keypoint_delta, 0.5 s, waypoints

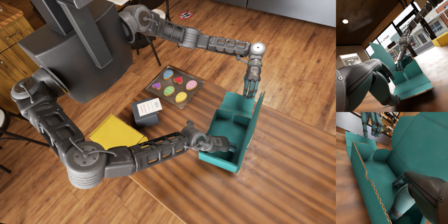R 106 822 341, 1 100 0, 99 -1 13, 96, tips 15 -12 123, 21 104 125, 4 104 126, -13 107 121. L 267 772 593, -22 80 -56, 20 60 78, 44, tips 15 -15 125, 21 -74 125, 4 -74 125, -12 -75 122. Base. Camera 839, -12 82 56, 99 14 0

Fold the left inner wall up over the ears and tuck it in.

R496515500486494499486508499t500501500i500501500m501497502r500500500 L483483472495488486502506512t503484498i500500500m500499500r500500500
